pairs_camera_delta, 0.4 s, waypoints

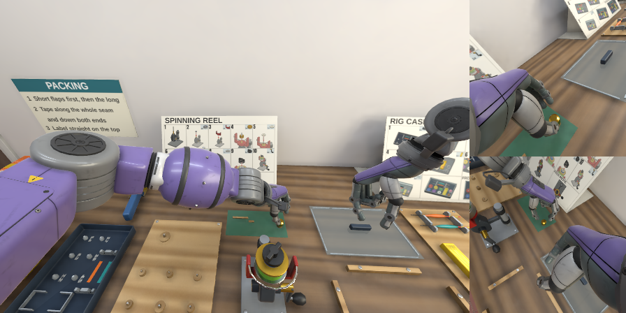R 294 131 386, -2 100 4, -48 -5 87, 15, tips 16 25 124, 15 68 125, 7 43 74, -10 40 66. L 141 178 551, 25 85 47, -54 52 -66, 33, tips 15 -23 124, 24 -71 125, 6 -71 125, -10 -40 66. Base. Head 3 34. Camera 513, 0 -83 -56

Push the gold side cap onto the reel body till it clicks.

R: position x=+0 y=+0 z=+0 grip=+1 thumb thumb_x=+0 thumb_y=-1 thumb_z=+0 index index_x=+0 index_y=+0 index_z=+0 middle middle_x=+0 middle_y=+0 middle_z=+0 ring ring_x=+0 ring_y=+0 ring_z=-1 | L: position x=+0 y=+22 z=+17 rotation rx=+0.1 ry=+0.0 rz=-0.1 grip=+1 thumb thumb_x=+0 thumb_y=-1 thumb_z=+0 index index_x=+0 index_y=+0 index_z=+0 middle middle_x=+0 middle_y=+0 middle_z=+0 ring ring_x=+0 ring_y=+0 ring_z=-1 | head pan=+0.0 tilt=+0.1
